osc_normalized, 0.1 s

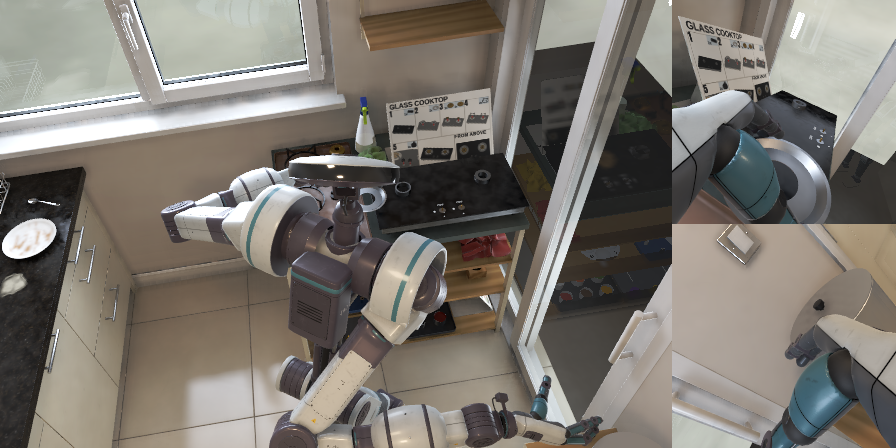R 82 -616 249, 95 -27 -17, -29 -95 -12, 119, tips 21 -14 152, 30 130 154, 6 130 155. L 563 228 158, -7 -80 -59, -97 18 -14, 119, tips 24 22 147, 29 -123 155, 5 -137 153. Base. Camera -701 -526 1660, 54 39 -74, 51 -86 -8

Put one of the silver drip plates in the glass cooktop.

[0.000, 0.000, 0.000, 0.000, 0.000, 0.000, -1.00, 0.000, 0.000, 0.000, 0.000, 0.000, 0.000, 0.000, 0.000, 0.000, 0.110, -0.083, 0.011, -0.009, -0.003, -0.008, -0.96, 0.006, 0.003, 0.001, 0.000, 0.000, 0.000, 0.000, 0.000, 0.000, 0.000, 0.000, 0.000]
